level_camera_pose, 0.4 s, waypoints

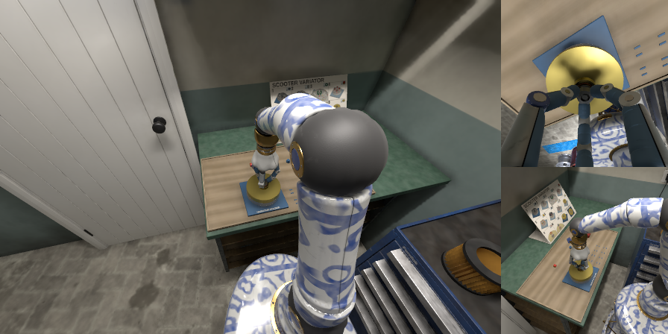R 49 540 444, 0 100 0, 71 0 -71, 18, tips 0 -16 147, 15 9 146, -15 8 147. Base. Head -8 47. Camera 645, 0 73 69, 100 0 0
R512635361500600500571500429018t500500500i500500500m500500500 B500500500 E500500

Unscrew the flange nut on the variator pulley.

R512635361501600500599499510003t500515493i486490492m517491490
